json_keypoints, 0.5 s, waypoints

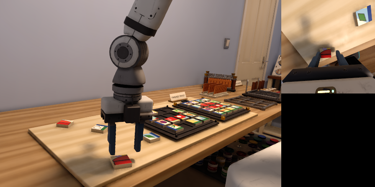R 397 238 51, 1 0 -100, -25 -97 0, 52. Base. Camera -15 506 292, 79 -58 -21, -58 -81 6
{"arm": {"points": [395.7, 238.3, 171.2, 405.5, 272.9, 51.3, 387.6, 203.3, 51.2]}, "base": [0.0, 0.0, 0.000]}

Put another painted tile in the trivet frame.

{"arm": {"points": [394.4, 249.2, 164.0, 404.2, 284.8, 44.3, 385.9, 215.3, 43.7]}}
